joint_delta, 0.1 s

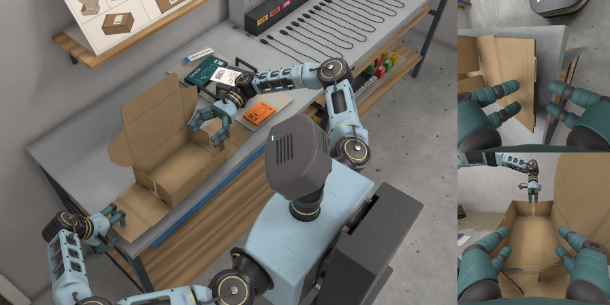R joints 107 55 -129 85 9 63 159, 510 -146 93, 0 97 -23, 100 0 1, 76, tips 19 -46 131, 19 46 131, -19 46 131, -19 -46 131. L joints 106 61 -118 88 -47 65 103, 506 241 15, 1 -57 -82, -1 82 -57, 36, tips 18 26 111, 19 -26 110, -19 -26 111, -19 26 111. Torso joints 544. Base. Camera -169 466 1122, 43 -46 -78, -76 -65 -3

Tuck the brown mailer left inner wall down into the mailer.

R488493501489506507496499t500501500i500500500m500502500r500501500 L498497500496501500499499t500500500i500500500m500500500r500501501 B500500500
